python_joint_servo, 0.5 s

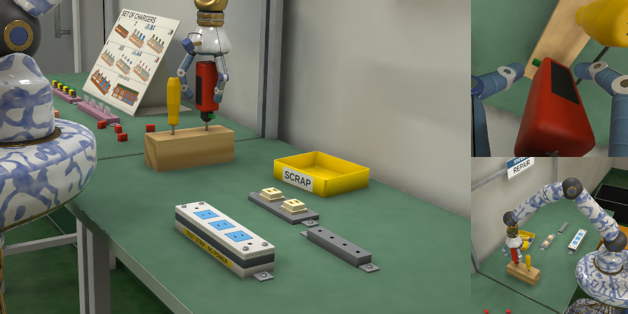R joints 16 39 18 89 -14 55 -59, 572 -30 156, -1 1 -100, 42 91 0, 66, tips 0 -41 146, 35 20 147, -35 20 147. Torso joints 589. Base. Camera -674 -937 467, 80 53 -28, 56 -83 3
arm.servo_j([0.281, 0.683, 0.319, 1.553, -0.237, 0.956, -1.028])
arm.gripper.move(0.066)
arm.move_thumb(0.000, -0.041, 0.146)
arm.move_index(0.035, 0.020, 0.147)
arm.move_middle(-0.035, 0.020, 0.147)
torso.move(0.589)
base.move(0.000, 0.000, 0.000)

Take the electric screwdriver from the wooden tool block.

arm.servo_j([0.278, 0.706, 0.311, 1.571, -0.247, 0.912, -1.021])
arm.move_index(0.036, 0.020, 0.147)
arm.move_middle(-0.036, 0.020, 0.147)
